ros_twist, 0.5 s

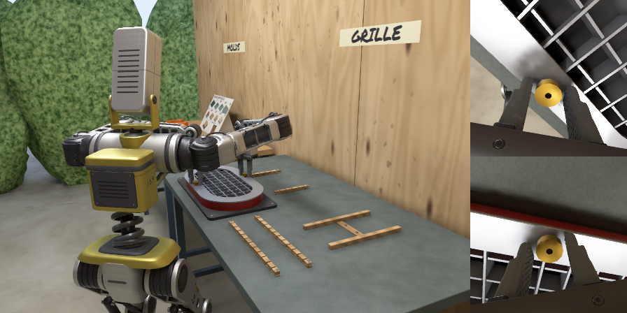R 497 -252 69, 0 0 -100, -50 -87 0, 36. L 370 -68 68, 0 0 -100, -34 -94 0, 35. Base. Camera -994 -558 569, 94 22 -27, 22 -98 -4

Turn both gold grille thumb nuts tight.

right_twist: {linear: {x: -0.001, y: -0.001, z: 0.000}, angular: {x: 0.00, y: 0.00, z: 0.01}}
right_gripper: {position: 0.020}
left_twist: {linear: {x: 0.001, y: 0.000, z: 0.000}, angular: {x: 0.00, y: 0.00, z: 0.00}}
left_gripper: {position: 0.020}
cmd_vel: {linear: {x: 0.000, y: 0.000}, angular: {z: 0.000}}
